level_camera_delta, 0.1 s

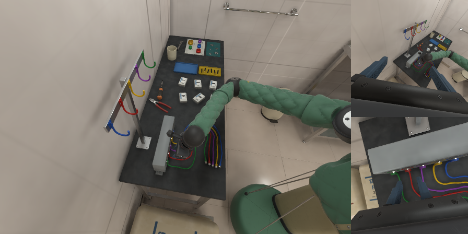R 14 777 320, -34 94 6, 16 0 99, 37. L 10 270 -71, -33 52 79, 92 -1 39, 110. Camera 875, 1 82 57, 100 -2 0

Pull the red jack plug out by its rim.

R493510501 L500500500500500500500
